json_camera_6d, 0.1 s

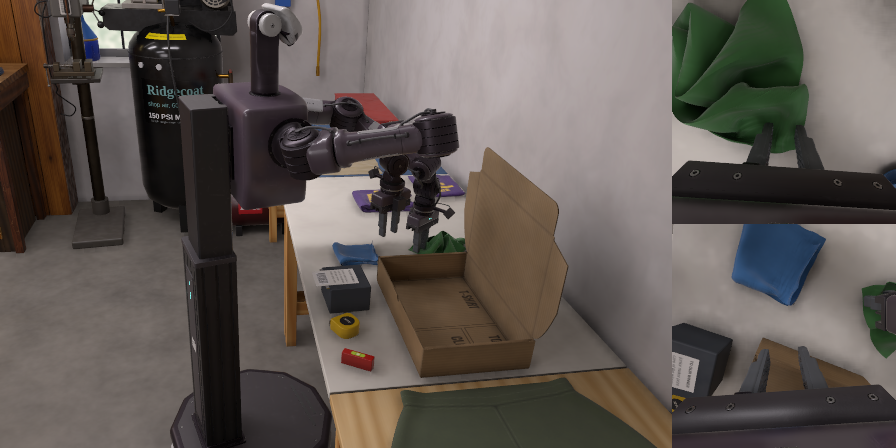R 150 17 1729, -4 90 44, 79 -24 57, 34. L 267 72 1922, -4 90 44, -68 30 -67, 26. Base. Camera 902, 4 -90 -43
{"right": {"position": [0.150, 0.017, 1.729], "rotation": [-0.615, -0.369, 0.697, 0.788, -0.241, 0.567], "gripper": 0.034}, "left": {"position": [0.267, 0.072, 1.922], "rotation": [0.736, 0.321, -0.596, -0.676, 0.297, -0.675], "gripper": 0.026}, "base": [0.000, 0.000, 0.000]}

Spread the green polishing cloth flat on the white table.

{"right": {"position": [0.150, 0.017, 1.729], "rotation": [-0.613, -0.370, 0.698, 0.789, -0.240, 0.566], "gripper": 0.034}, "left": {"position": [0.269, 0.072, 1.924], "rotation": [0.737, 0.318, -0.597, -0.676, 0.301, -0.673], "gripper": 0.022}, "base": [0.000, 0.000, 0.000]}
